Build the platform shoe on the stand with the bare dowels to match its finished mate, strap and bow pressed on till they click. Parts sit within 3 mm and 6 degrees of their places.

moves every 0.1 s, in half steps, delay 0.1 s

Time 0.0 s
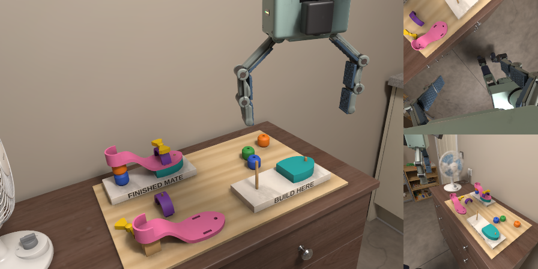C527 R531552362500600500599500510138e586476294

hold
B503503500
B509509500
B517517500
B524524500
B528528501
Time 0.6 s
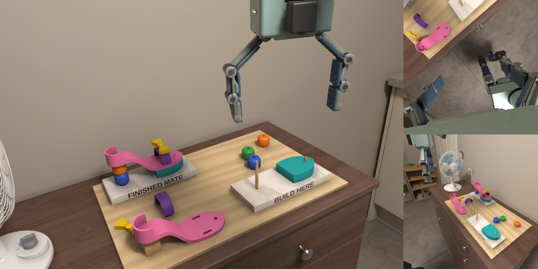C527 R526552367500600500599500510138e582476297

B528528501
B523523500
B516516500
B508508500
hold
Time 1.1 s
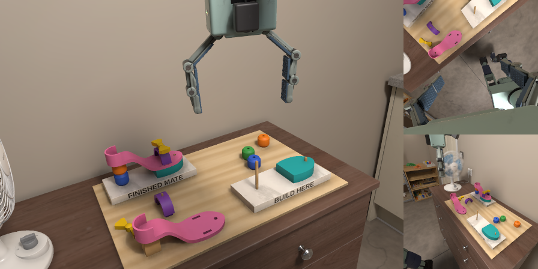C527 R512552378500600500599500510138e568476309

hold
hold
hold
hold
hold
R505516521500502500460
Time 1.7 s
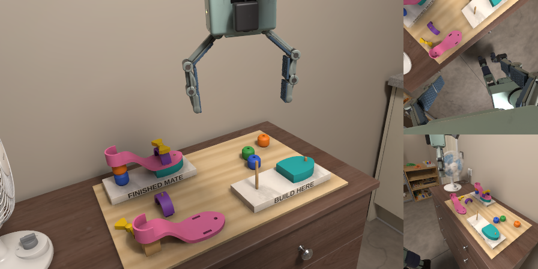C527 R512552378500600500599500510138e567476309

R509534546500504500460
R511550570502506501460
R513560583503508499460
R516564586503510499460
R517566589504512499460
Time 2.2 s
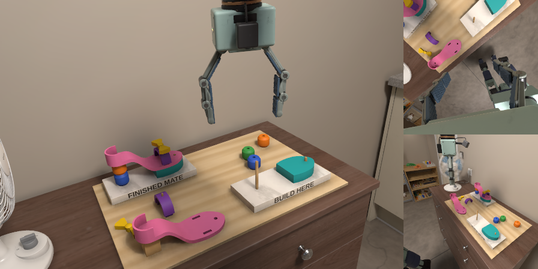C527 R514562391501600500600499506104e562479318

R517564591506512500473
R517564589506512500500
R517566591506512500500
R515564590504514501500
R515566590504514501500
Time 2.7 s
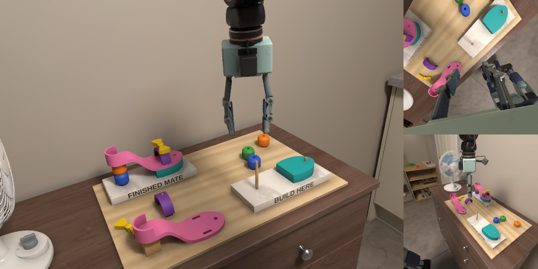C527 R519580416502600504600499495062e553486336

R517566589506512500500
R517564589506512500500
R515564588506512502500
R515568588504512501500
R516568586504510499500
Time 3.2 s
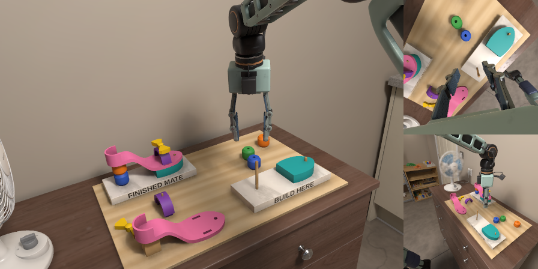C527 R524598440502600506598499482062e548501356

R513566577506508500500
R511564563506508502500
R506552543
R502540524
R499520510
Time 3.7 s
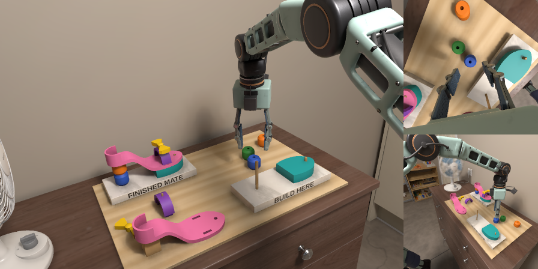C527 R528616459502600508597500475062e547520371

hold
hold
hold
R502518501
R504536501
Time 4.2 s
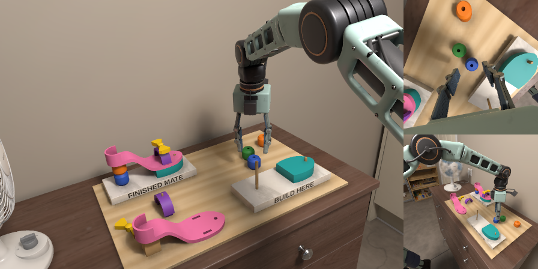C527 R528618460502600509597500475062e547522372

R503548503
R503548503
R501536503
R502524501
hold
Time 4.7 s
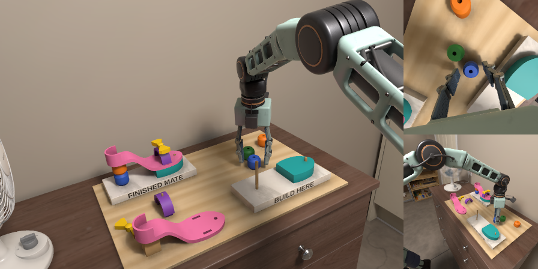C527 R528629460502600509597500475062e546527375

R500502500
hold
R500500500500500500468
hold
hold
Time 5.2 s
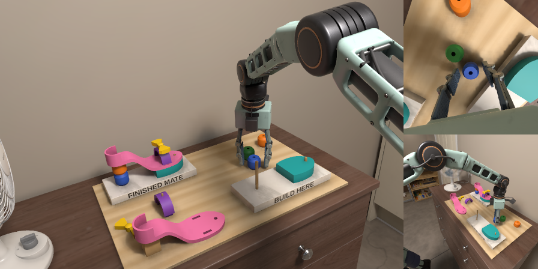C527 R528630460502600509597500475057e546527375

hold
hold
hold
hold
hold
R499478496
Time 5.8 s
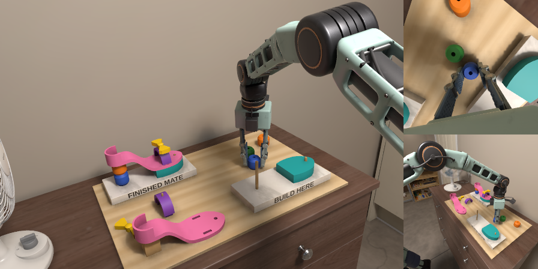C527 R528630461502600509597500475037e546527375

R498452487
R496430469500498500500
R497422450
R496422435498498499500
R493428425498498499500
